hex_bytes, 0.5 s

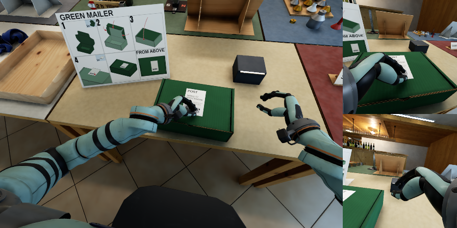R 267 392 282, -45 63 63, 47 -43 77, 15, tips 13 26 104, 18 53 106, 4 53 105. L 64 458 296, 77 64 -3, -4 1 -100, 7, tips 13 -30 104, 17 -49 106, 4 -49 105. Base. Head 11 50. Camera 558, -2 85 53, 100 3 0

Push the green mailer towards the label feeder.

8087F4809800800800CF98008008008008008008008008007F782A7F9800800800ED48008008008008008008007F47FA800800800800800
